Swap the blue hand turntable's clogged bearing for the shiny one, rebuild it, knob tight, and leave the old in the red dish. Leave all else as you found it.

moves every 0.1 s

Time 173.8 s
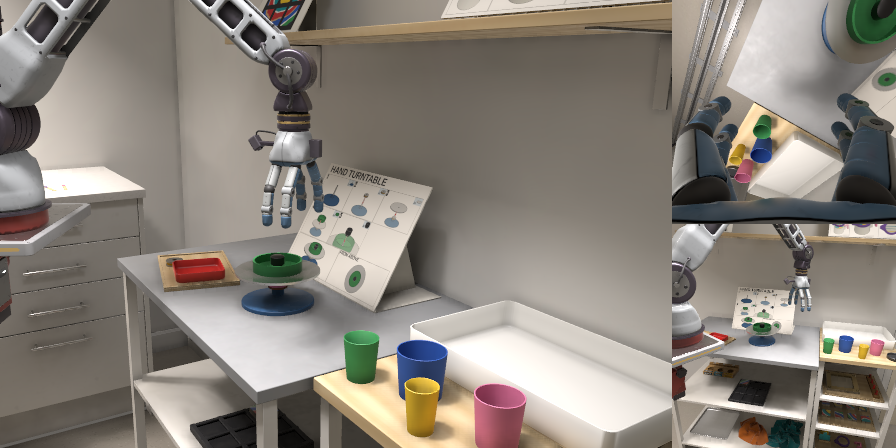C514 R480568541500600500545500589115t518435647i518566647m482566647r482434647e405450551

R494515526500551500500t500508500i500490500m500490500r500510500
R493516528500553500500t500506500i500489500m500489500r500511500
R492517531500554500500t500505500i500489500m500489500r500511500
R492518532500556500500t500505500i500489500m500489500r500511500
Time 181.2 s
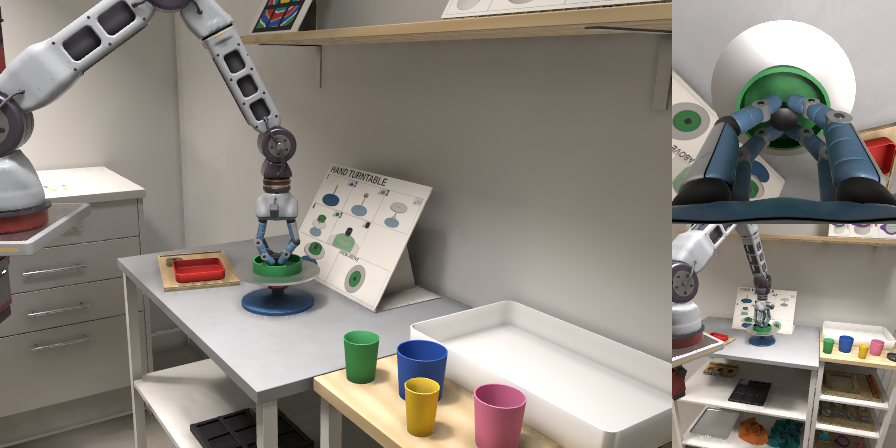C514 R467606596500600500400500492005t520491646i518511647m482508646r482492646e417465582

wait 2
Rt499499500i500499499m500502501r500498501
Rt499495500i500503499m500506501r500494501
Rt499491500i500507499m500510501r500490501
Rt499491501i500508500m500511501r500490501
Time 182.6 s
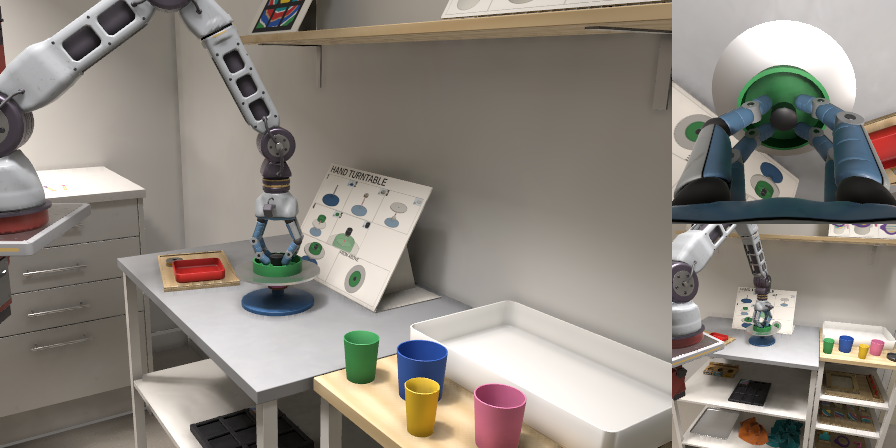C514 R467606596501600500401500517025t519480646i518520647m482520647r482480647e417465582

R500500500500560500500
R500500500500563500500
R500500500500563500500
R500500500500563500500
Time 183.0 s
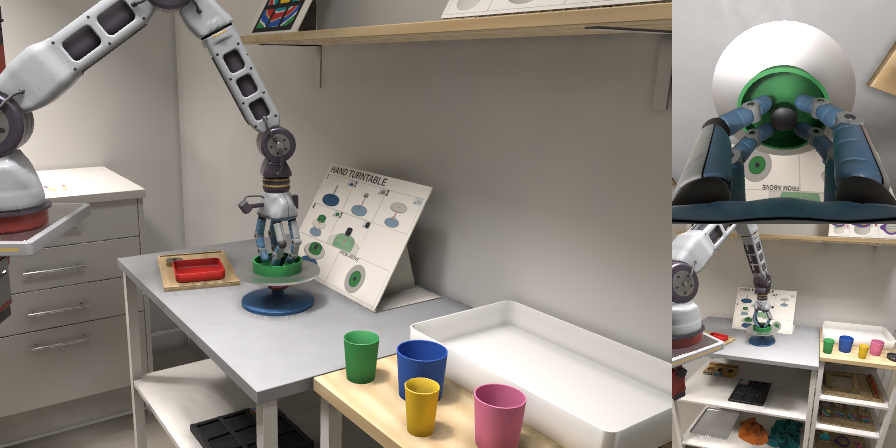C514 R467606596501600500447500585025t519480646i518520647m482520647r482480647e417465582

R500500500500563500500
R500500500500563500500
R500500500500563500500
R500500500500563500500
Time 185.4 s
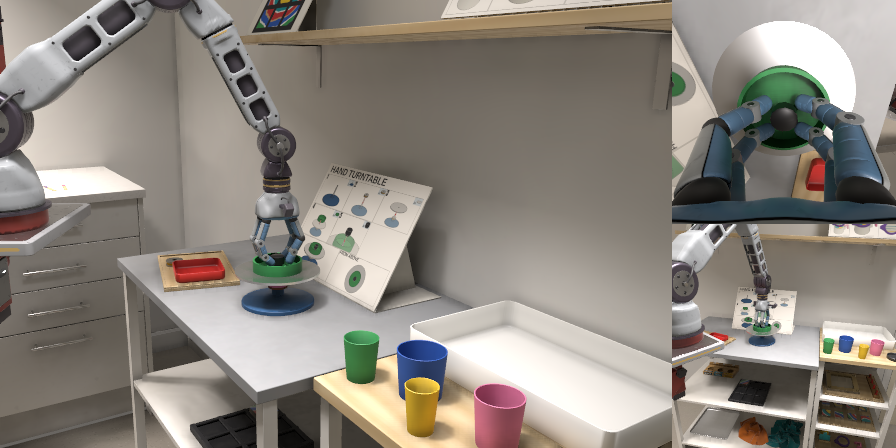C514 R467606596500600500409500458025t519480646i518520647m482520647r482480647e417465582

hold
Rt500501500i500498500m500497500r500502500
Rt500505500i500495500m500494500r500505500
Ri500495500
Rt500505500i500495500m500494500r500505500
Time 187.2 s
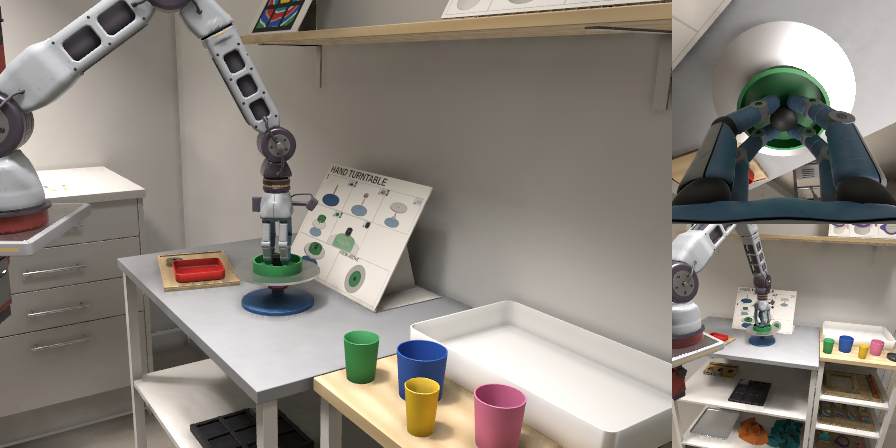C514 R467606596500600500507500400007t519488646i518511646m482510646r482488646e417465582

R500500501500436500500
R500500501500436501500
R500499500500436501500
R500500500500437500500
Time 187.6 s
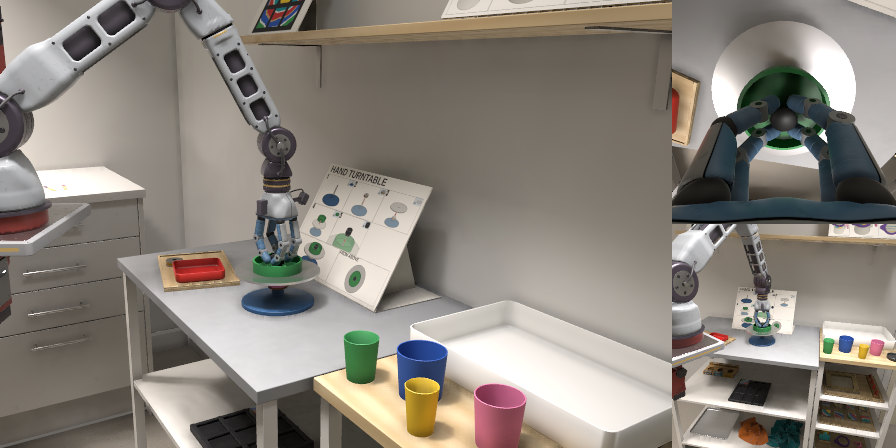C514 R467606596500600500581500442007t519488646i518511646m482510647r482488646e417465582

R500500500501437500500
R500500501500437500500
R500500500500436501500
R500500500500436500500
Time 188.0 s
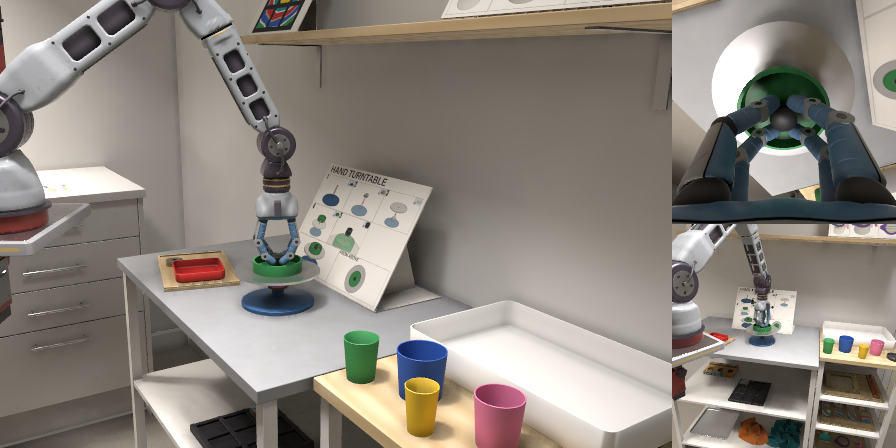C514 R467606596500600500597500525007t519488646i518511646m482510646r482488646e417465582

R500500500500437500500
R500499500500437500500m500495498
R500500500500436501500
R500500500500436500500
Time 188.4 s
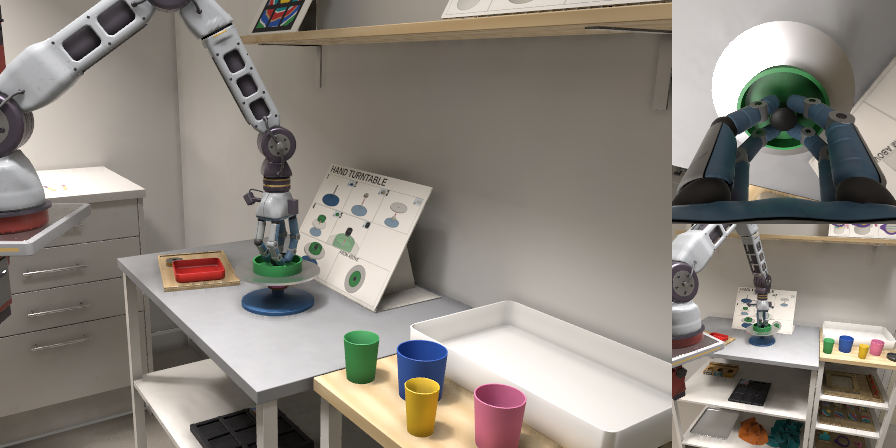C514 R467606596500600500542500591007t519488646i518511646m482510646r482488646e417465582

R500500500500437500500
R500500500500437500500
R500500500500437500500
R500500500500436500500
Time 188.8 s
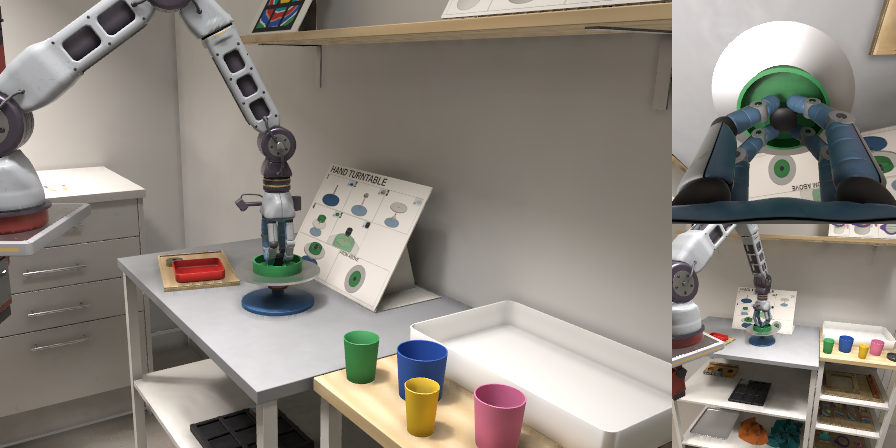C514 R467606596500600500458500591007t519488646i518511646m482510646r482488646e417465582

R500500500500436500500
R500500500500436500500
R500500500500437500500
R500500500500441500500
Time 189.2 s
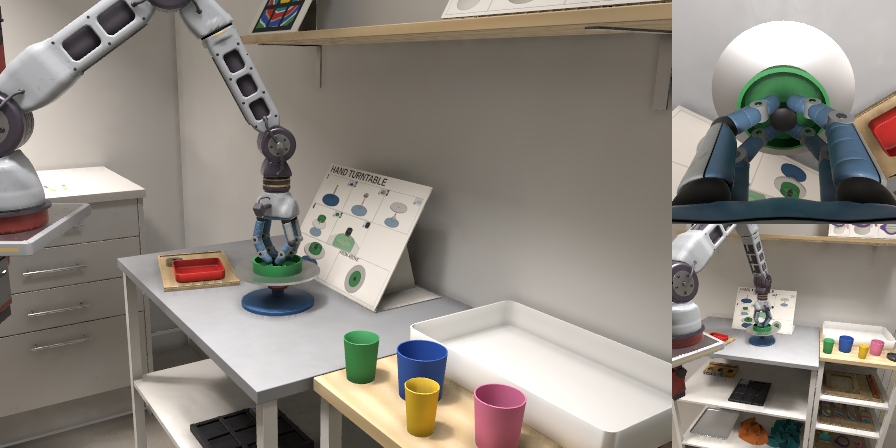C514 R467606596500600500403500525007t519488646i518511646m482510646r482488646e417465582

R501500500500461500500
R501500500500483500500
Rt499501500i500495498m500496498
Rm500495498
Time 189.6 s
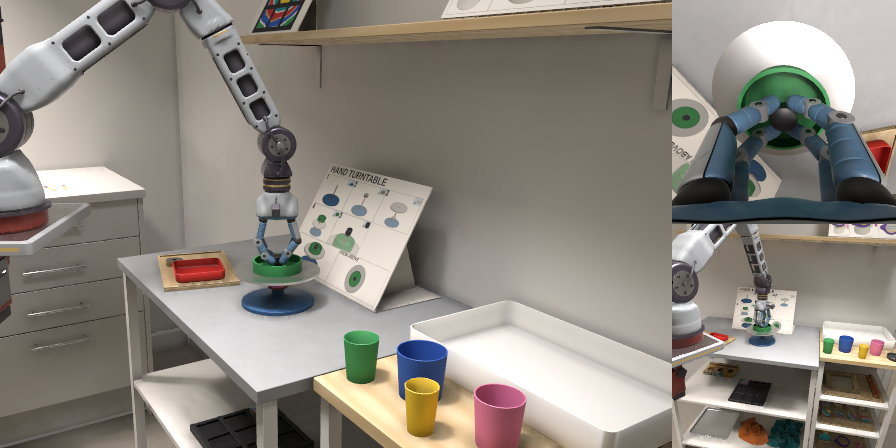C514 R467606596500600500400500490007t519488646i518511646m482510646r482488646e417465582

hold
Ri500497499m500497499r500503499
Rt501500500i500499500m500499500r500499500
Rt500499500i500501500m500501500
R500500500t500499500r500499500
Rt500498500i500501500m500501500r500499500
Ri500501500m500501500r500498500
Rt500495500i500506500m500505500r500495500
Rt500495500i500508499m500509499r500494500
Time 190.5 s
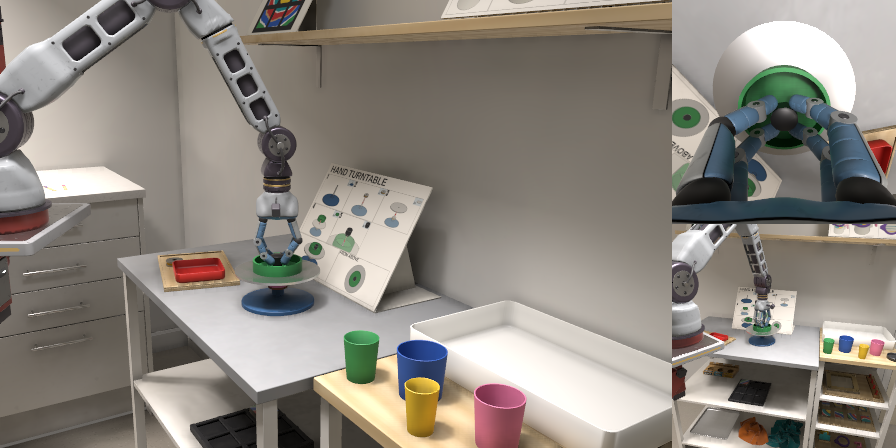C514 R467605596500600500400500491014t519485646i518515646m482514647r482485646e417465582

Rt500496500i500506500
Rt500498500m500504500
R500500500500507500500
R500500500500520500500t500499500r500499500
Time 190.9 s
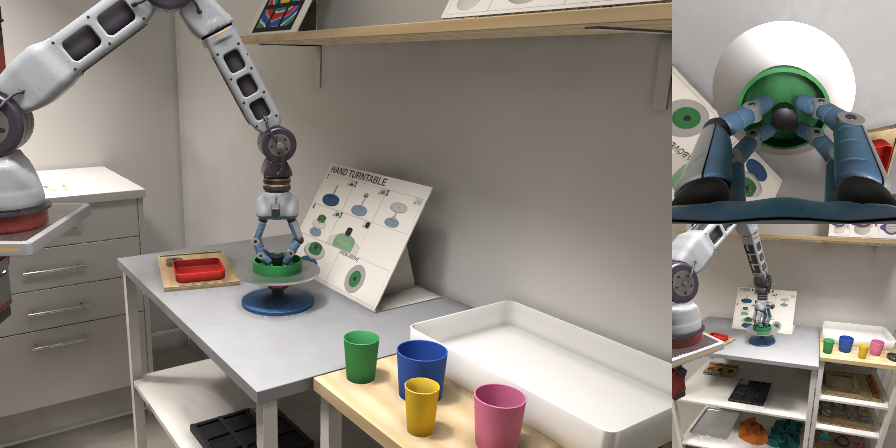C514 R467606596500600500400500494024t519481646i518520646m482521646r482481646e417465582

R500500500500537500500
R500500500500551500500
R500500500500560500500
R500500500500563500500
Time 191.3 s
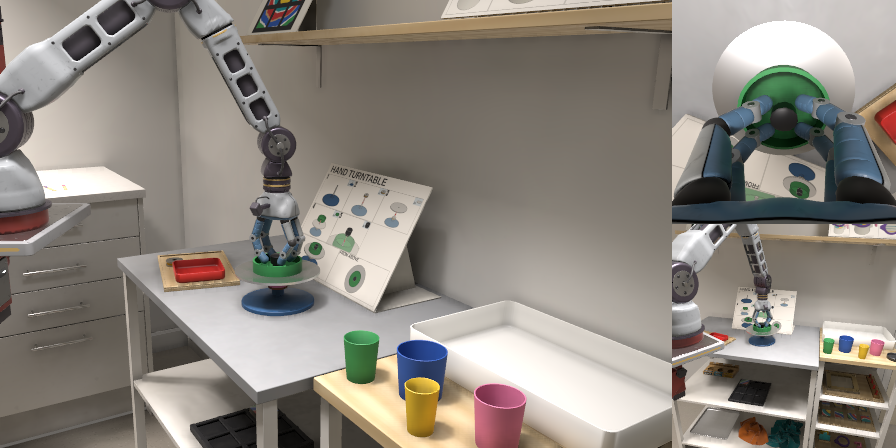C514 R467606596500600500416500554024t519480646i518520646m482521646r482480646e417465582

R500500500500563500500
R500500500500563500500
R500500500500563500500
R500500500500563500500
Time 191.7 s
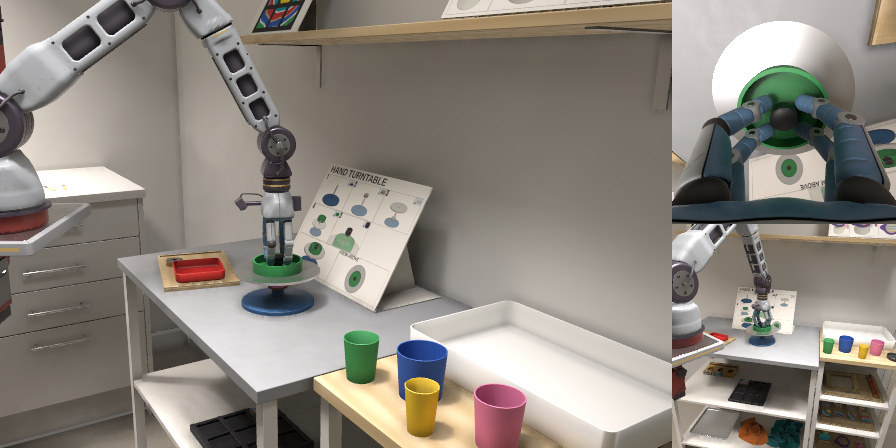C514 R467606596500600500488500599024t519480646i518520646m482521646r482480646e417465582

R500500500500564500500
R500500500500564500500
R500500500500563500500
R500500500500563500500
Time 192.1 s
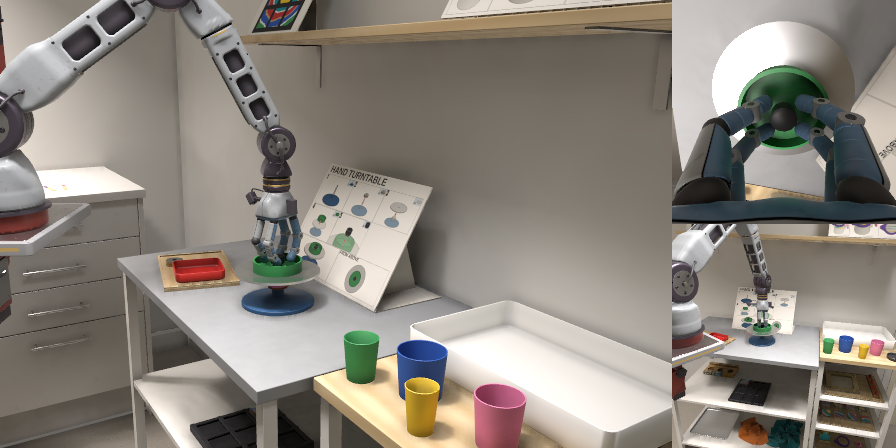C514 R467606596500600500568500573024t519480646i518520646m482521646r482480646e417465582

R500500500500563500500
R500500500500564500500
R500500500500564500500
R500500500500563500500
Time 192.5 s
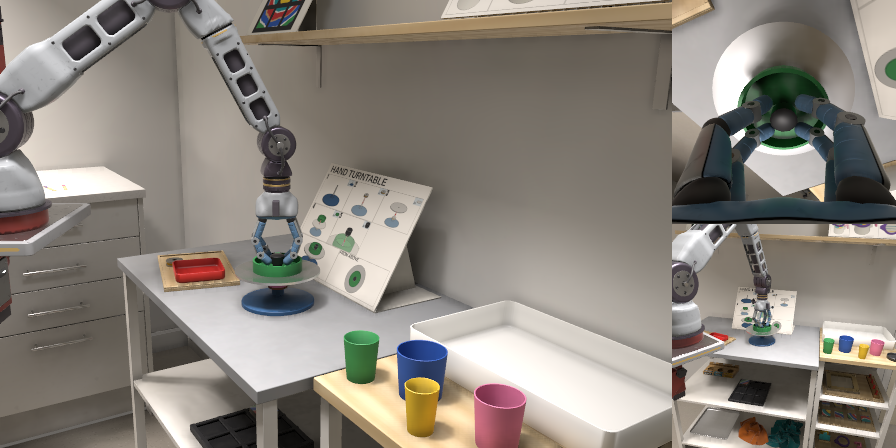C514 R467605596500600500600500494024t519480646i518520646m482521646r482480646e417465582

R500500500500563500500
R500500500500563500500
R500500500500564500500
R500500500500563500500
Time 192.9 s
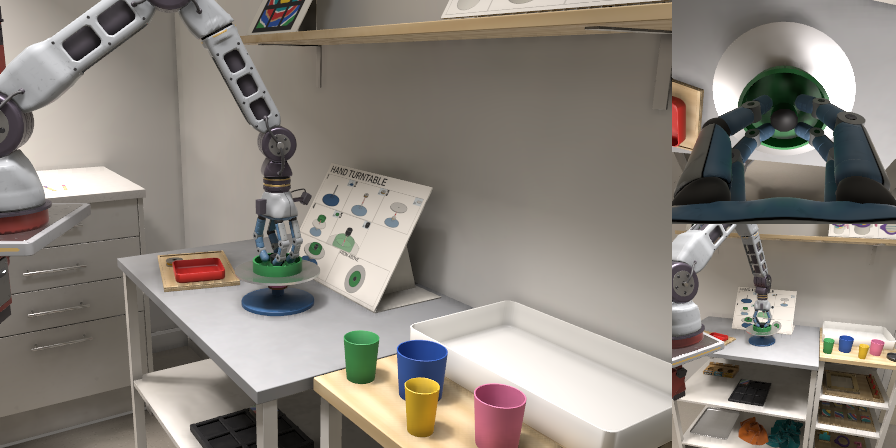C514 R467605596500600500559500419024t519480646i518520646m482521646r482480646e417465582

R500500500500563500500
R500500500500563500500
R500500500500564500500
R500500500499564500500
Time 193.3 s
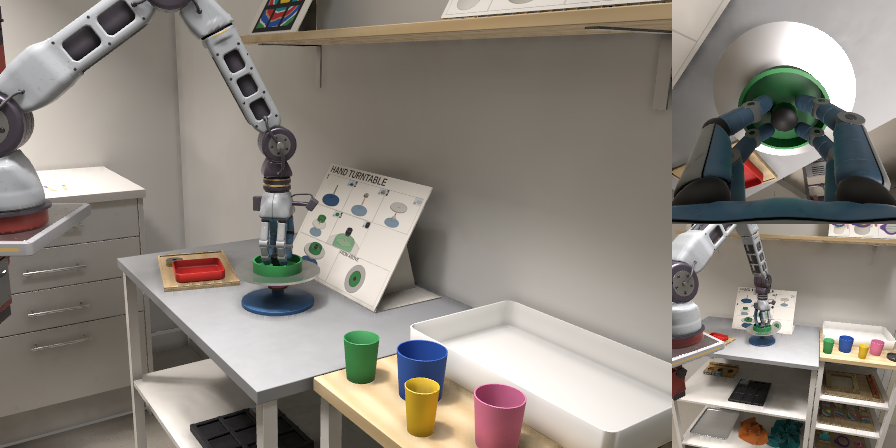C514 R467606596500600501476500403024t519480646i518520646m482521646r482480646e417465581

R500500500499563500500
R500500500500563500500
R500500500500550499500
R500500500500527500500
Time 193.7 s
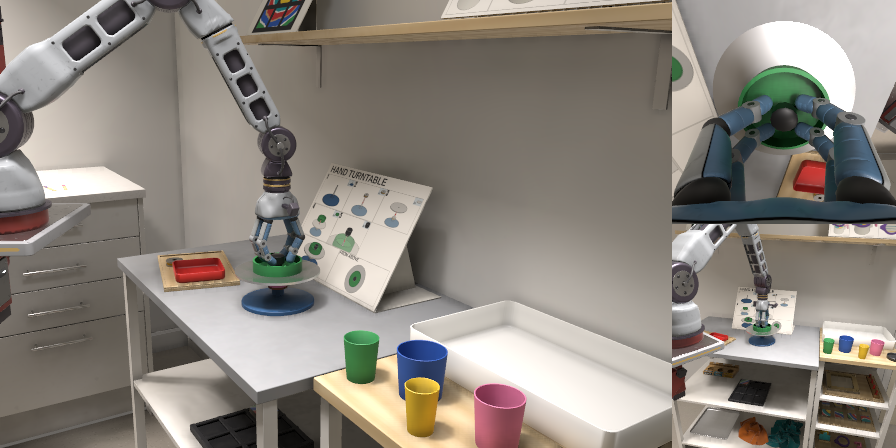C514 R467605596500600500412500452024t519480646i518520646m482521646r482480646e417465581

R500500500500508500500
R500500500500501500500
hold
hold
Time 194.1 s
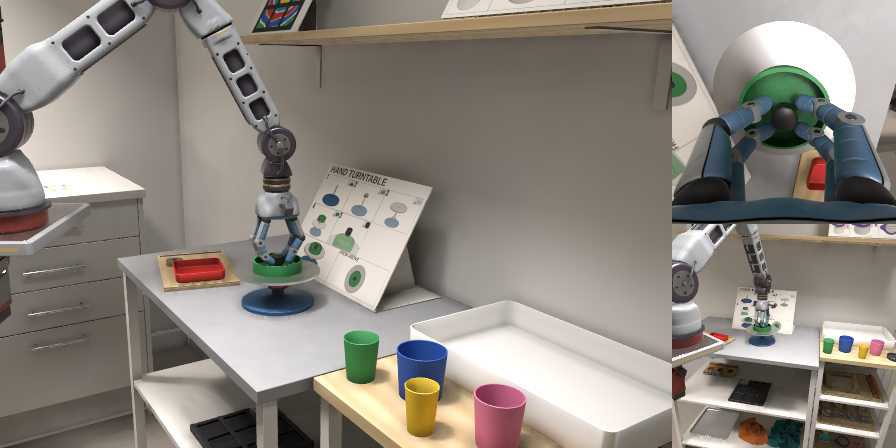C514 R467605596500600500409500458024t519480646i518520646m482521646r482480646e417465582

Rt500501500i500499500m500499500r500501500
Rt500504500i500495500m500495500r500504500
hold
Rt500504500i500495500m500495500r500504500
Rt500504500i500495500m500495500r500504500
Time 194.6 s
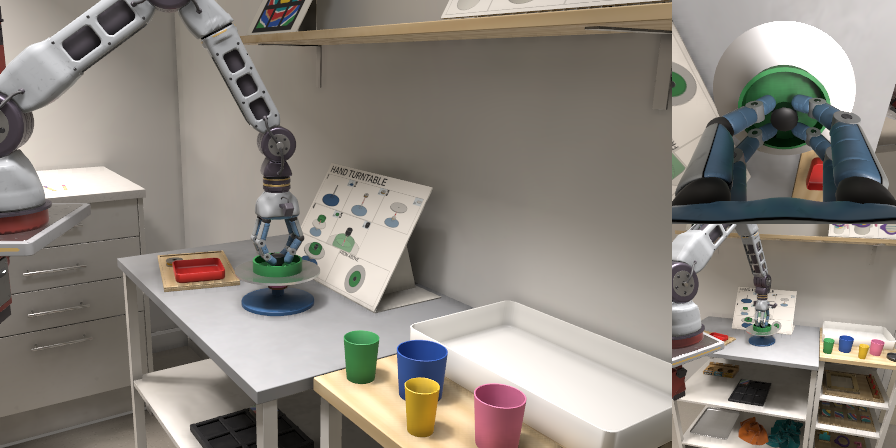C514 R467605596500600500409500458016t519484646i518516646m482516646r482484646e417465582

Rt500504500i500495500m500495500r500504500
Rt500501500i500499500m500499500r500501500
Rt500503499i500494498m500495498r500505499
R500500500500498500500m500495498
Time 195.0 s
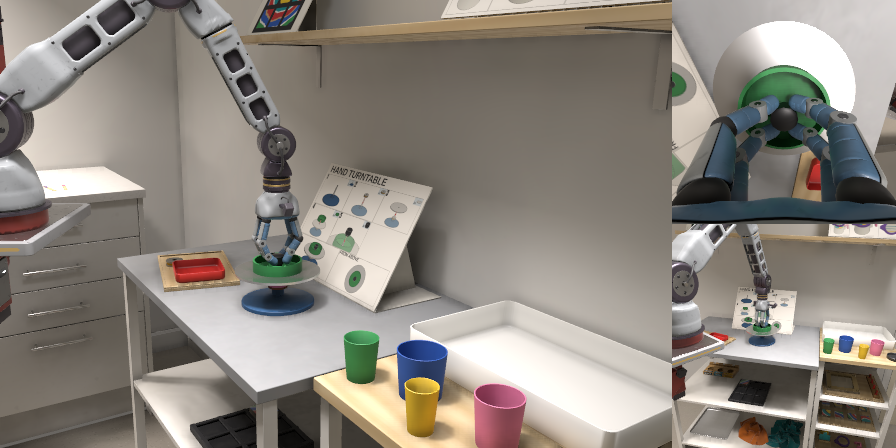C514 R467605596500600500409500458009t519488646i518513647m482512646r482488646e417465582

R500500500500487500500i500494498
R500500500500472500500r500503499
R500500500500455500500
R500500500500444500500t499502500m500497499
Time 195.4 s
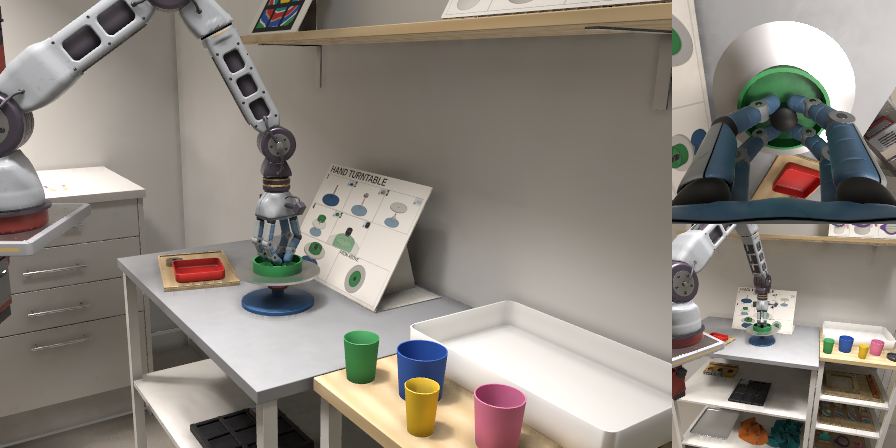C514 R467606596500600500436500423007t519489646i518512646m482510646r482489646e417465582

R500500500500438500500
R500500500500437500500t500503499i500495498m500496499r500504499
R500500500500437500500i500494498m500495499
R500500500500437500500t500504499i500493498m500495498r500505498
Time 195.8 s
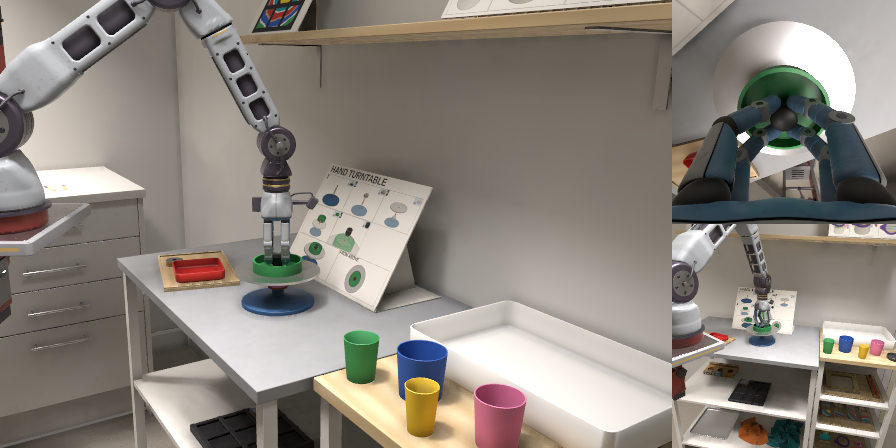C514 R467606596500600500518500402006t519489646i518511646m482509646r482490646e417465582

R500500500500436500500m500495498
R500500500500436501500
R500500500500436501500
R500500501500437500500
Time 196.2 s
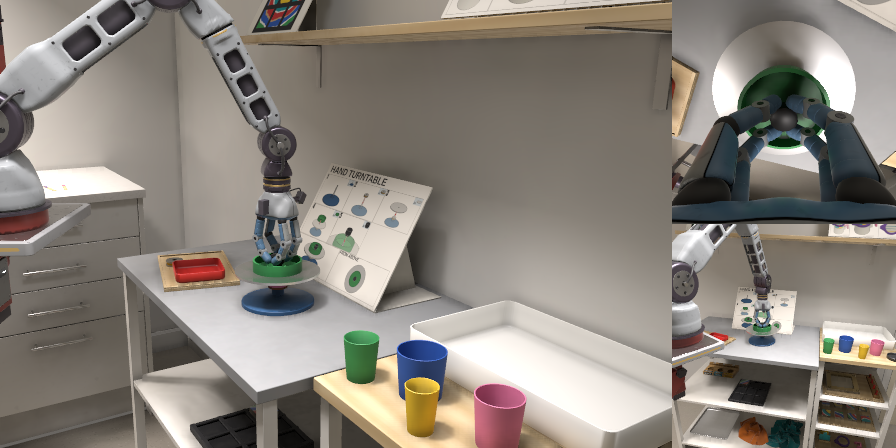C514 R467605596500600500587500451005t519490646i518510646m482509646r482490646e417465582

R500500501500437500500
R500500500500437500500i500495498m500496499r500504499
R500500500500436501500t499502499
R500500500500436501500r500503499
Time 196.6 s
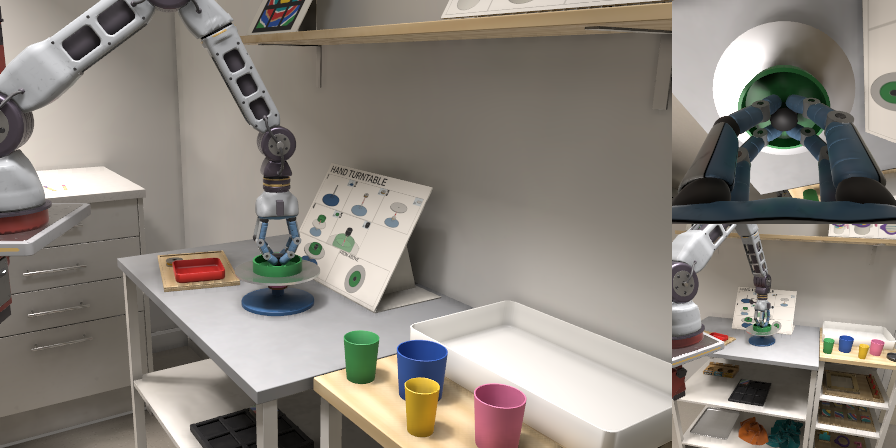C514 R467605596500600500593500536005t519490646i518510646m482509646r482490646e417464582

R500500501500436500500i500496499m500497499
R500500500500437500500t500502499r500502499
R500500500500437500500
R500500500500437501500
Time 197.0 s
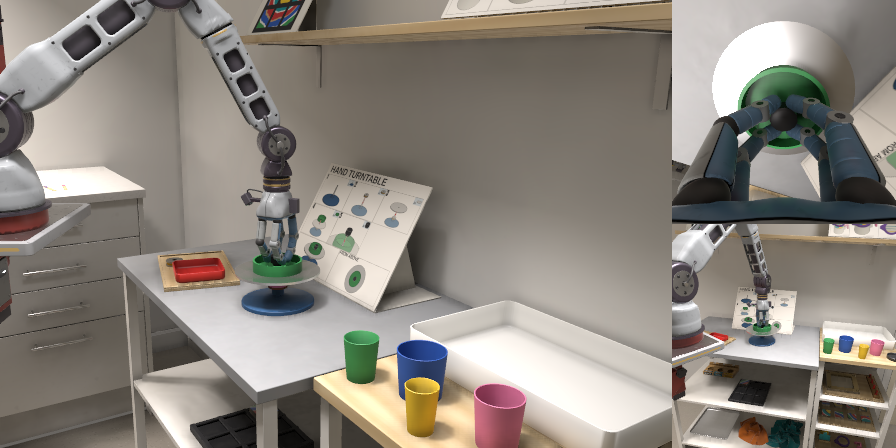C514 R467605596500600500533500594005t519490646i518510646m482509646r482489646e417464582

R500500500500436501500r500503499
R500500500500436500500m500497499
R500500500500436500500r500504499
R500500500500437500500
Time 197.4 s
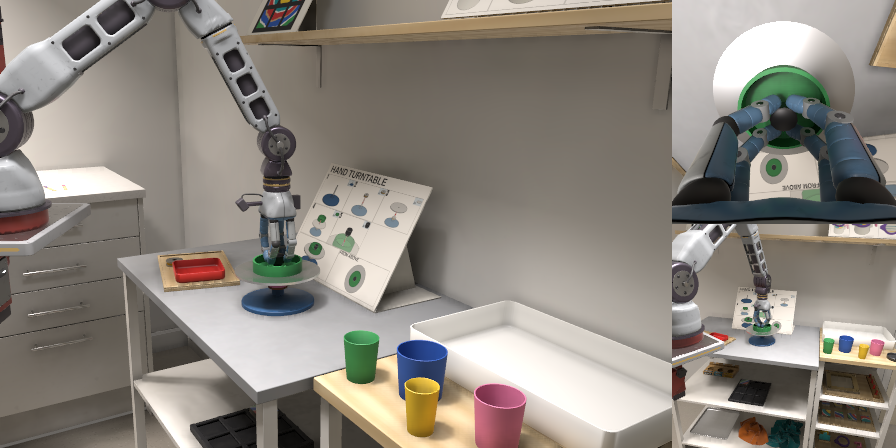C514 R467605596500600500448500585005t519490646i518510647m482509646r482490646e417464582

R500500500500437500500
R500500500500437500500
R500500500500436500500
R500500500500440500500r500502499
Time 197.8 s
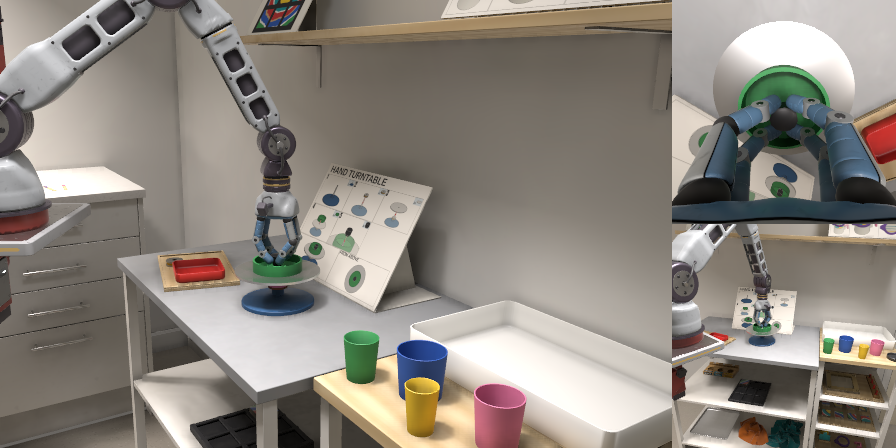C514 R467605596500600500401500515005t519490646i518510647m482509646r482490646e417464582

R500500500500461500500m500498499
R500500500500484500500i500497499
R500500500500497500500
Ri500496498m500497499r500503499
hold
Rt499501499i500497498m500498499r500502499
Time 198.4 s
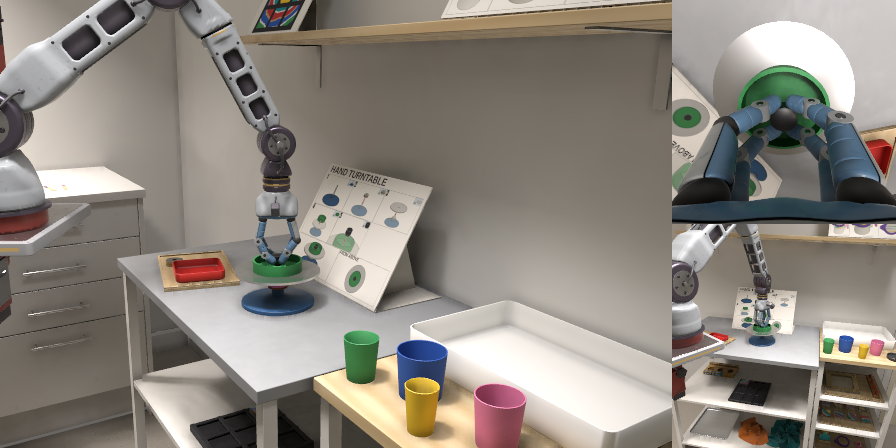C514 R467605596500600500400500491005t519490646i518510646m482509646r482490646e417464582

Rt499497500i500502500m500503500r500497500
Rt499492500i500508500m500509500r500492500
Rt500491501i500509501m500510501r500491501
Rt500492501i500509501m500510501r500492501
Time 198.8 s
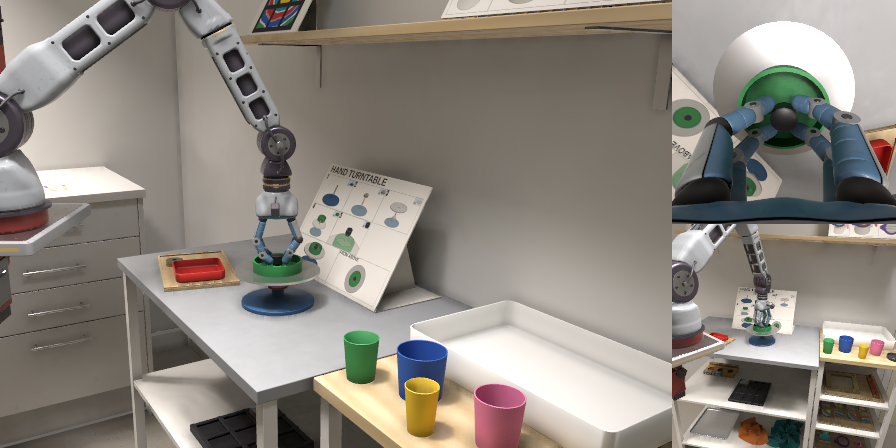C514 R467605596500600500400500491020t519481646i518518647m482517646r482482646e417464582

Rt500497500i500504500r500496500
Rm500502500
hold
R500500500500507500500m500499500
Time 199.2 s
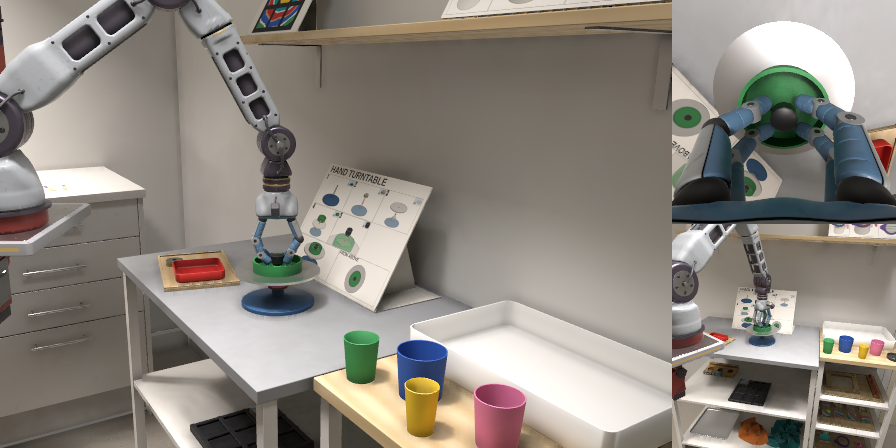C514 R467605596500600500400500491025t518480646i518520646m482521647r482480646e417464582

R500500500500520500500
R500500500500536500500
R500500500500551500500
R500500500500560500500
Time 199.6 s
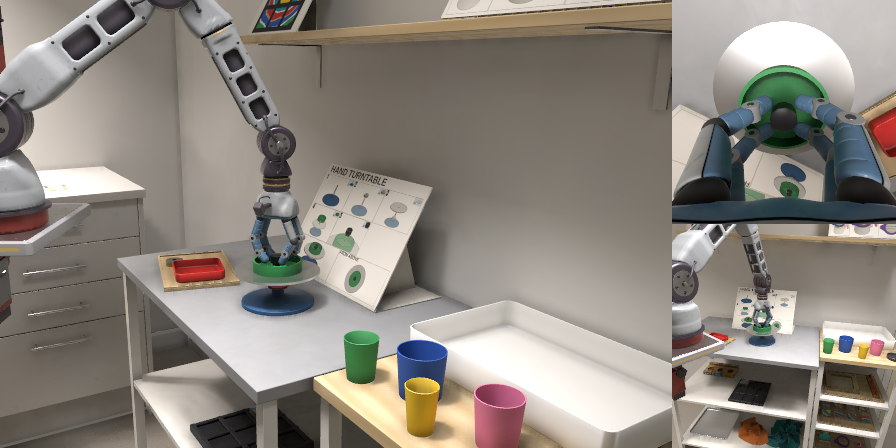C514 R467605596500600500411500545025t518480646i518520646m482520647r482480646e417464582

R500500500500563500500
R500500500500563500500
R500500500500563500500
R500500500500564500500
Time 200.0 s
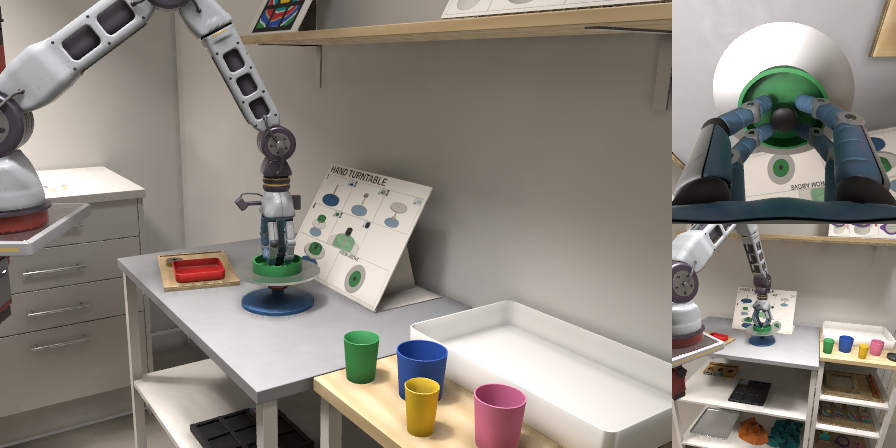C514 R467605596500600500477500597025t518480646i518520646m482520647r482480646e417464582

R500501500500564500500
R500501500500564500500
R500500500500563500500
R500499500500563500500
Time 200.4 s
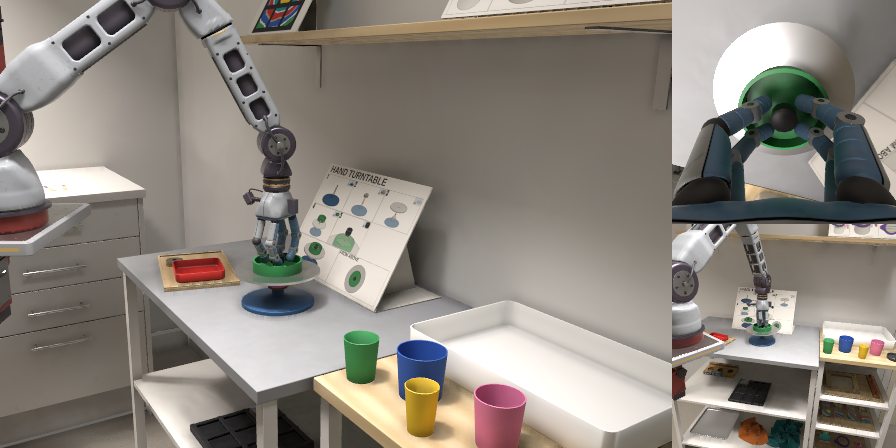C514 R467605596500600500560500580025t518480646i518520646m482520647r482480646e417465582

R500500500500563500500
R500500500500551500500
R500500500500527500500
R500500500500508500500
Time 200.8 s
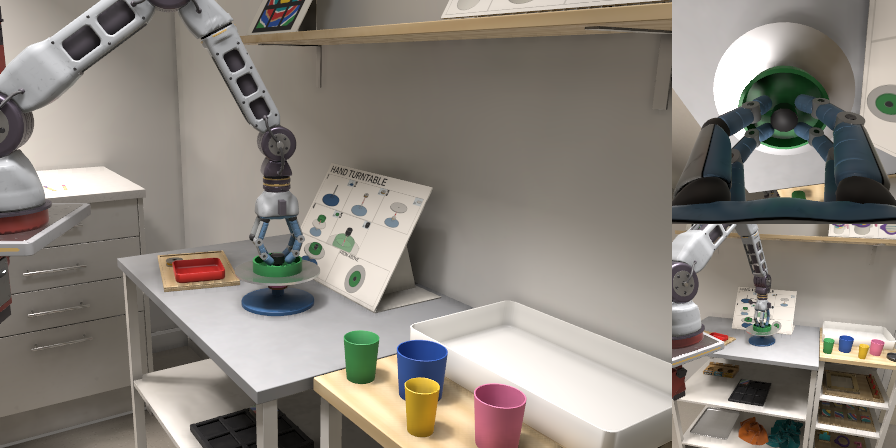C514 R467605596500600500594500535025t518480646i518520646m482520647r482480646e417464582

hold
hold
Rt500501500i500499500m500498500r500501500
Rt500504500i500496500m500495500r500504500
Rt500508500r500508500
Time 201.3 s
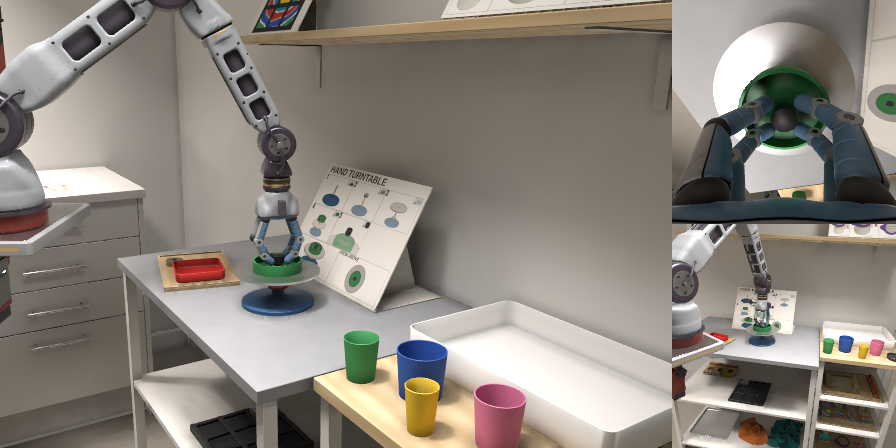C514 R467605596500600500594500535020t518482646i518518646m482517647r482482646e417465582

Rt500504500i500496500m500495500r500504500
Rt500504500i500496500m500495500r500504500
Rt500503500i500496500m500496500r500504500
Rt500501500i500498500m500499500r500501500
